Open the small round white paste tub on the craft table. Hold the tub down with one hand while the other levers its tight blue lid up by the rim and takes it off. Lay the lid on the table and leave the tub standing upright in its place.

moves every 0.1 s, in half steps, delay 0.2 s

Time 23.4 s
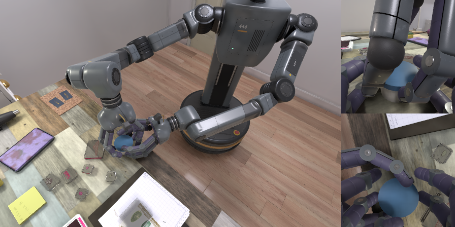C550 R465640330511596474420493440052t522465675i522536676m478541676r478459676e467613446 L463642334409509459459499591046t522533676i522467676m478463676r478537676e624628395

Rm500464489r500532491
Rm500463489r500533491 Lm500543484r500458485
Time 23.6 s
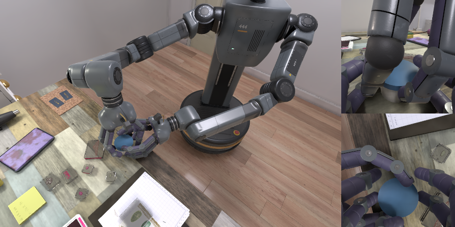C550 R465639330510596473420492440052t522465675i522536676m478541676r478459676e467613447 L463642334409509459459499591046t522533676i522467676m478463676r478537676e624628395

Rm500462488r500534490 Lm500544483r500458484
Rr500535490 Lr500457484
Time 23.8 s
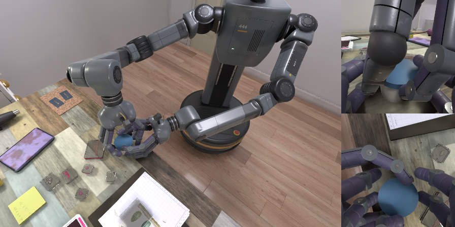C550 R465638330510596473420492440052t522465675i522536676m478540676r478459676e467613447 L463642334409510459459499591046t522533676i522467676m478463676r478537676e624628395

Rm500461487r500536489
Rm500460487r500537489 Lr500456483
R499502498m500459487r500538489
Rm500458486r500539488
R499502498r500540488
Rm500457486r500541487
Rm500456485r500542487
Rm500455485r500543486
Rm500455484r500544485 Lt500509500i500491499m500536486r500464486
Rr500545485 L499510498t500518500i500483500m500527490r500473490
Rm500454484 L499508498t500524500i500476500m500516494r500484494
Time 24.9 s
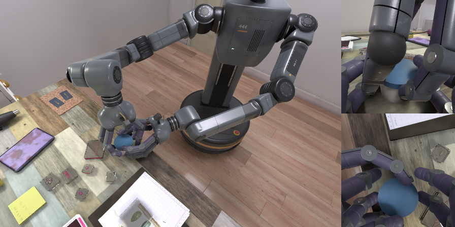C550 R465639330510596473420492440052t522465675i522536676m478540676r478459676e467613446 L463642334409510459459499591047t522533676i522467676m478463676r478537676e624628395

R499500498r500546484 L502506499t500522500i500477500m500508497r500493497
R500496500 L502504499i500483499m500503499r500498499
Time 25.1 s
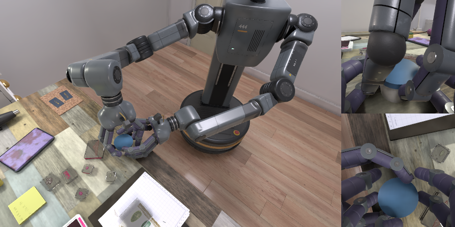C550 R465639330510596473420492440052t522465675i522536676m478540676r478459676e467613446 L463642334409510459459499591062t522541676i522460676m478463676r478537676e623628395

R498492501 L502502499i500492499m500498500r500502500
R497484504 Lm500493501r500506501
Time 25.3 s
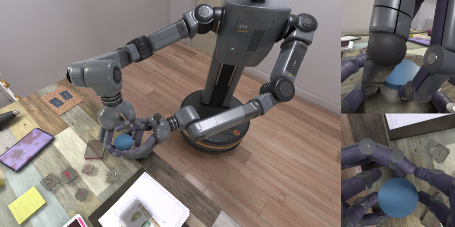C550 R465639330511596473420492440052t522465675i522536676m478540676r478459676e467613446 L463642334409510459459499591093t522557676i522444677m478462675r478537675e623628395

R497478506 L500500500t500501500m500489501r500511501
R491470509 L508496507m500482501r500516501
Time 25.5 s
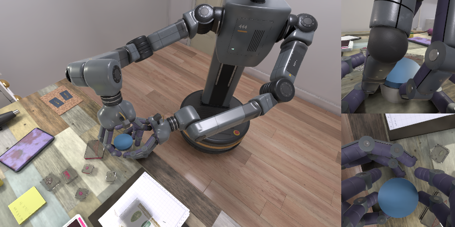C550 R465638330511596473420492440052t522465675i522536676m478540676r478459676e467612446 L463642334409510459459499591106t522563676i522437676m478462675r478539675e623628395

R485464515 L524494515m500482501r500518501
R475468522498506501500 L543494522501500497500m500486500r500514500
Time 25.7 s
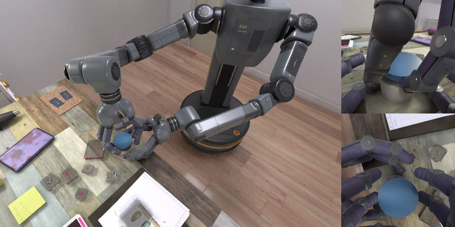C550 R465636330511596473420492440052t522465675i522536676m478540676r478459676e466611446 L463643333409510459459499591107t522563676i522437676m478456676r478544676e624628395

R465480527496514497500 L560486532502502495500m500492500r500509500
R455490535492522493500 L569482536505500488500
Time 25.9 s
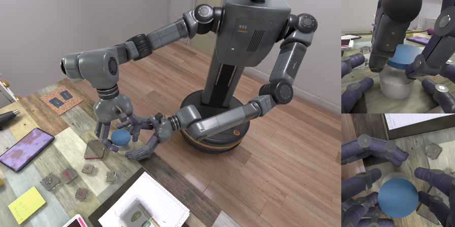C550 R463632332511596473420492440052t522465675i522536676m478540676r478459676e466610447 L466643335409511459459499591107t522563676i522437676m478445676r478555676e626634397

R451498537489528492500 L566476540510500477500e538548525
R450502538489532492500 L559472539512500471500e526520507
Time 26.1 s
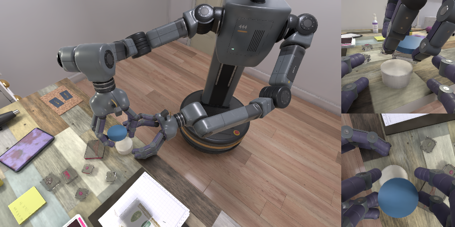C550 R459629335510595471417492445052t522465675i522536676m478540676r478459676e464609450 L472641338409513460460500591107t522563676i522437676m478439676r478562676e632643401

R451502537491532491500 L550468539514500470500
R452502534491530491500 L542470537512500471500
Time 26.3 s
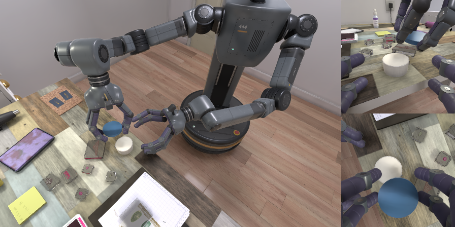C550 R453629339509594466412492454052t522465675i522536676m478540676r478459676e462609457 L480640343411522460459500591107t522563676i522436676m478437676r478563676e636649404

R454506533489530492500 L532468535509502475500
R459512530489528492500 L523472531509502479500
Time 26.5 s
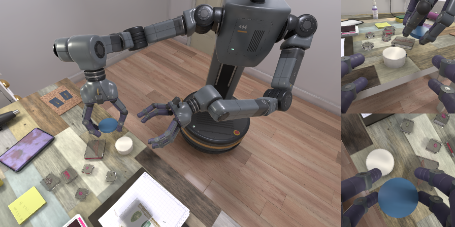C550 R448629342508592462406493466052t522465675i522536676m478540676r478459676e459608465 L486637347414533461459500591107t522563676i522436676m478437676r478563676e639649403

R468520526492524493500 L515474528510500484500
R476528519493522495500 L510482519505500488500
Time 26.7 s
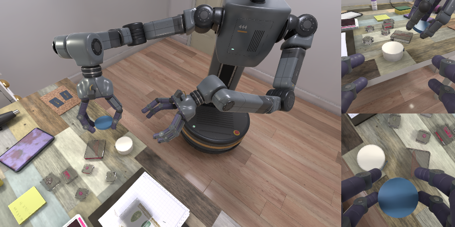C550 R443630346506590457403495477052t522465675i522536676m478540676r478459676e458605473 L490634350417542463459501591107t522563676i522436676m478437676r478563676e640646401

R484534513493518495500 L505492509
R490534507495512496500
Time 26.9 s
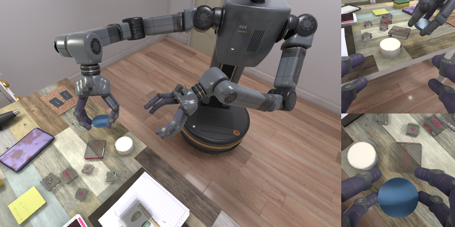C550 R439632349504589454401497487052t522465675i522536676m478540676r478459676e456601480 L492631354420548464459500591107t522563676i522436676m478437676r478563676e639644399

R496532502
R498530501500502500500t500490501i500510500m500463488r500537488
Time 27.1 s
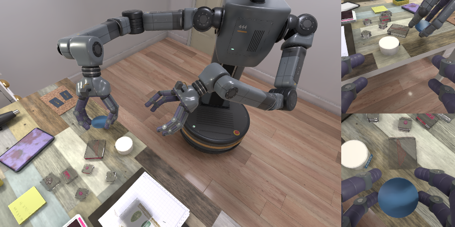C550 R437636350502587451400499494052t522465675i522536676m478540676r478459676e456594485 L492630355421550465459500591107t522563676i522436676m478437676r478563676e639643398

R500526500t500481500i500518499m500472491r500529491
R500518500t500476500i500524499m500482495r500519495
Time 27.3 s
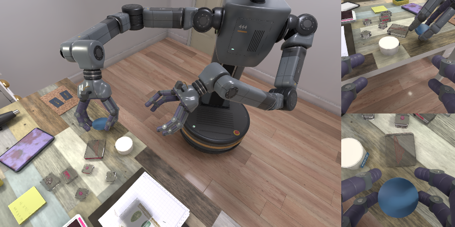C550 R436640350501587451400500497052t522465676i522536676m478540676r478459676e456591487 L492630355421550465460500591107t522563676i522436676m478437676r478563676e638643398

R500514500m500486496r500515496
R500510500t500491500i500510500m500490498r500511497
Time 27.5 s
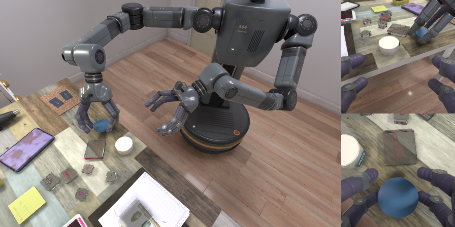C550 R436642350501587451400500497069t522456676i522544676m478541676r478459676e456591487 L492630355421550465460500591107t522563676i522436676m478437676r478563676e638643398

Rm500493499r500507498
Rm500497499r500504499
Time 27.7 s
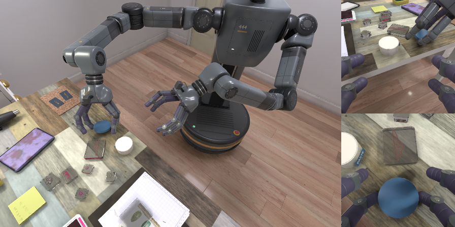C550 R436644350501587450400500497097t522441676i522558676m478542675r478459676e456591487 L492630355421550465460500591107t522563676i522436676m478437676r478563676e638643398

Ri500501500m500501500r500500501
Rm500504500r500496501
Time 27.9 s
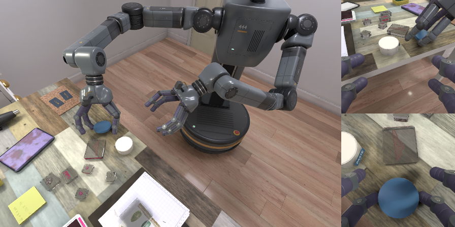C550 R436644350501587450400500497103t522439676i522561676m478542675r478458675e456591487 L492630355421550465460500591107t522563676i522436676m478437676r478563676e638643398

Rm500507501r500493501
Rm500509501r500489501
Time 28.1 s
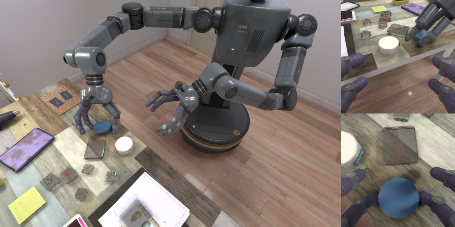C550 R436644350501587450400500497103t522439676i522561676m478544675r478458675e456591487 L492630355421550465460500591107t522563676i522436676m478437676r478563676e638643398

Rm500512501r500486501
Rm500513500r500486500
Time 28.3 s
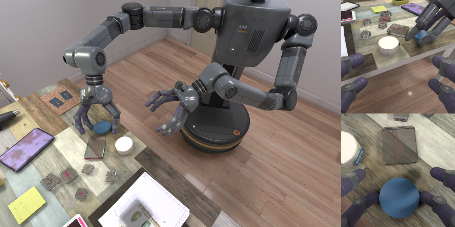C550 R436644350501587450400500497104t522439676i522561676m478547676r478455676e456591487 L492630355421550465460500591107t522563676i522436676m478437676r478563676e638643398

R500500500m500512500r500487500
R500486500m500509499r500489500
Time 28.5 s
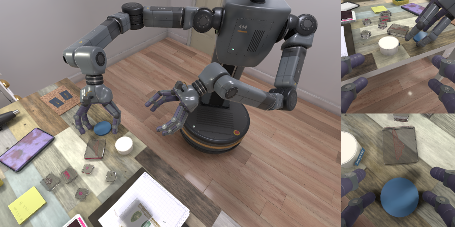C550 R436644350501587450400500497104t522439676i522561676m478556676r478446676e456591487 L492630355421550465460500591107t522563676i522436676m478437676r478563676e638643398

R502468499497496499500r500491499
R504452498495486498500m500500499r500498500
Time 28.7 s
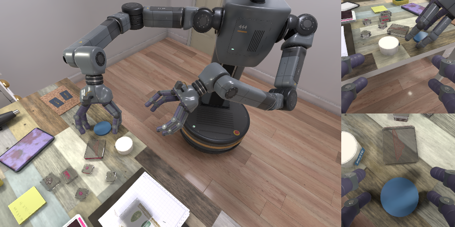C550 R436644351501587451400500497104t522439676i522561676m478561676r478440676e456591487 L492630355421550465460500591107t522563676i522436676m478437676r478563676e638643398

R511446494492478497500m500498500r500502500
R526456484491470496500
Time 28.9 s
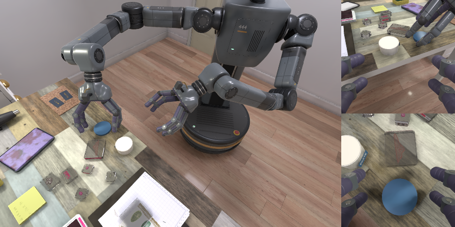C550 R436639350503586450400500495104t522439676i522561676m478564676r478435676e456590487 L492630355421550465460500591107t522563676i522436676m478437676r478563676e638643398

R540470472489468497500
R549488465488468495500
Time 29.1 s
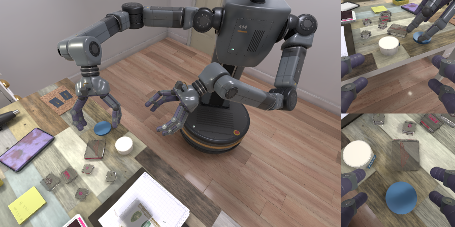C550 R438633349509585447401501485104t522439676i522561676m478563675r478437676e456590487 L492630355421550465460500591107t522563676i522436676m478437676r478563676e638643398

R552496466488466495500t500504500i500495500m500494500r500505500
R551500469489468497500t500511500i500488500m500488500r500512500
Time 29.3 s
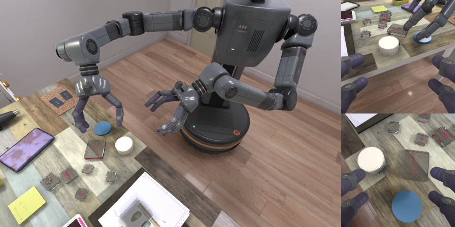C550 R443631346517582445404501472104t522439676i522561676m478562676r478438676e456598484 L492630355421550465460500591107t522563676i522436676m478437676r478563676e638643398

R547500469489470497500i500489500
R542498472491474496500t500501500i500495500m500495500r500505500
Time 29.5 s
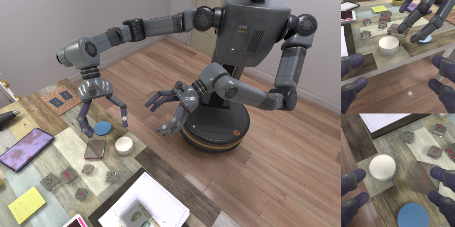C550 R449630342526579445408502460100t522441676i522559676m478559676r478440676e457604479 L492630355421550465460500591107t522563676i522436676m478437676r478563676e638643398

R535500477494478497500t500508499i500484499m500484499r500516499
R531500482495484498500t500498500i500499500m500498500r500502500
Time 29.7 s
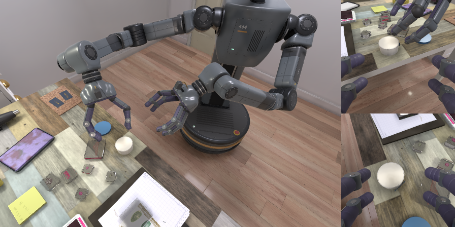C550 R455630339533577445413501450084t522448676i522551676m478552676r478448676e458609475 L492630355421550465460500591107t522563676i522436676m478437676r478563676e638643398

R524498485495488498500t500502500m500501500
R511498492
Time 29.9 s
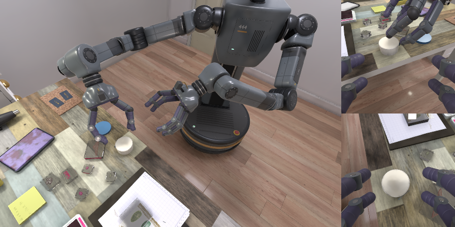C550 R458630336538575446418501443076t522450676i522545675m478545675r478454676e459612471 L492630355421550465460500591107t522563676i522436676m478437676r478563676e638643398

hold
R500500500500500500500t500501500
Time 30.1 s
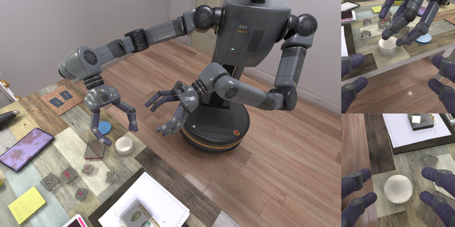C550 R461630335540574446420500440081t522449676i522548676m478548676r478452676e460613468 L492630355421550465460500591107t522563676i522436676m478437676r478563676e638643398

hold
R500502500
R503518496
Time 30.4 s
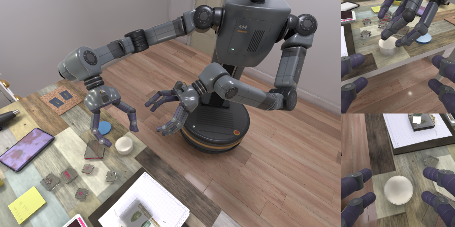C550 R461630335541574446420500440081t522449676i522550676m478550676r478451676e460614468 L492630355421550465460500591107t522563676i522436676m478437676r478563676e638643398

R505534493
R509540486
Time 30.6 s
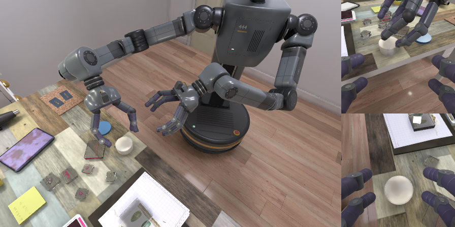C550 R461630335541574447420500440081t522450676i522550676m478550676r478451676e460614468 L492630355421550465460500591107t522563676i522436676m478437676r478563676e638643398

R512538485
R513528486
